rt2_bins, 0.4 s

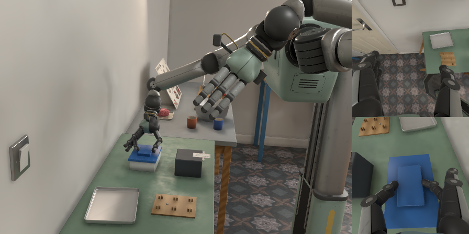R 546 -295 68, 10 71 -70, 99 -14 -1, 49, tips 0 -35 144, 23 84 143, 0 31 145, -23 84 143. L 374 439 496, 60 -5 -80, -22 -97 -11, 126, tips 0 76 145, 23 -74 147, 0 -74 147, -23 -74 147. Base. Camera 492 1367 754, -4 -95 -31, -100 3 5

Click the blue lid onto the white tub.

0 133 127 143 132 128 128 187 128 128 128 128 128 128 128 128 128 128 128 128 131 127 128 128 128 128 0 128 128 128 128 128 128 128 128 128 128 128 128 128 128 128
